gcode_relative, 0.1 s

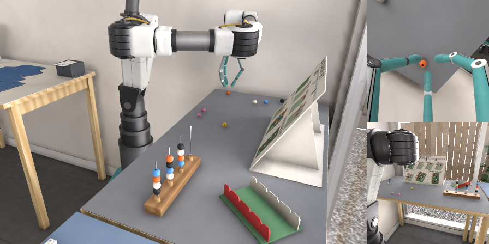R 412 195 864, -1 -1 -100, -99 16 1, 28, tips 0 -20 200, 17 10 199, -18 10 199. Base. Camera 421 -1143 1283, -15 89 -43, 99 16 0

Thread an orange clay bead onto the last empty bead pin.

G91 G1 X0.9 Y3.0 Z-5.5 A0.0 B0.0 C0.7 S28.1
